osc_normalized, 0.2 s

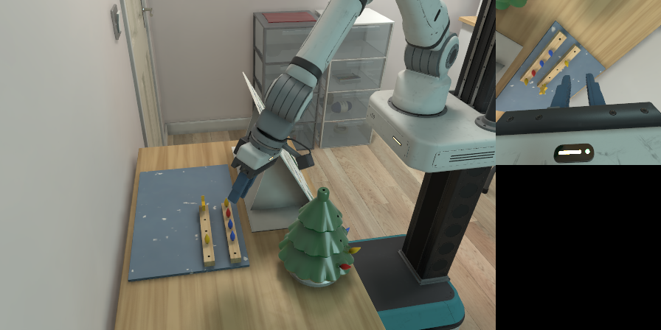R 643 334 999, 42 0 -91, 59 76 27, 24. Base. Camera 732 964 1494, -14 -82 -56, -99 17 0

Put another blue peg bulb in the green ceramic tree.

[0.041, -0.083, -0.270, -0.146, 0.096, -0.143, 0.57, 0.000, 0.000, 0.000]
